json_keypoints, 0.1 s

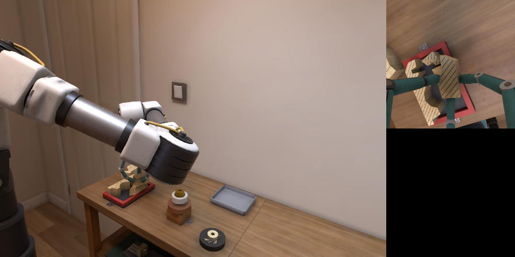R 433 -85 891, 18 16 -97, -69 -68 -24, 31, tips 0 -24 199, 19 11 199, -18 11 199. Base. Camera -67 -821 1394, 70 64 -31, 68 -73 4
{"arm": {"points": [411.7, -103.9, 1007.4, 451.1, -67.6, 897.0, 415.9, -102.5, 884.8], "thumb": [0.0, -23.7, 198.9], "index": [18.7, 10.5, 199.5], "middle": [-17.8, 10.6, 199.2]}, "base": [0.0, 0.0, 0.000]}

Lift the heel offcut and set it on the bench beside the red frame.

{"arm": {"points": [361.0, -99.0, 1003.1, 385.9, -58.6, 891.4, 368.1, -89.3, 882.3], "thumb": [0.0, -17.3, 197.3], "index": [11.9, 4.5, 197.3], "middle": [-12.0, 6.7, 197.3]}, "base": [0.0, -0.1, 0.000]}
